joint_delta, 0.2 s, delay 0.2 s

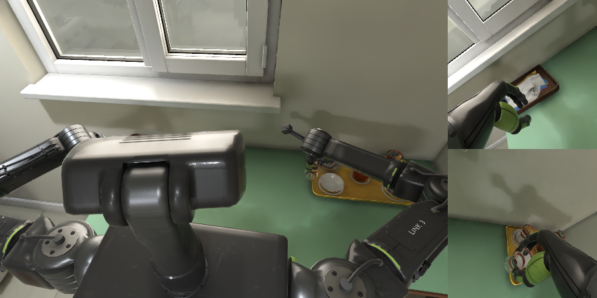R joints 87 51 -96 106 -132 80 -84, 538 -256 110, 3 5 -100, 84 -54 0, 36, tips 15 20 124, 24 71 125, 6 71 125, -10 43 56, -22 42 51. L joints 86 89 -83 129 71 -58 45, 409 317 180, 2 -12 -99, -100 5 -2, 21, tips 15 -29 124, 23 -65 126, 7 -65 125, -10 -40 66, -21 -39 60. Torso joints 381. Base. Camera -108 -97 819, 68 16 -71, 17 -98 -5

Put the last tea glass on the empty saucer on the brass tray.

R495568502478504455448485t501511498i500494499m500495499r500500500l500500500 L500499500500500500500499t500501500i500499500m500500500r500500500l500500500 B500500500
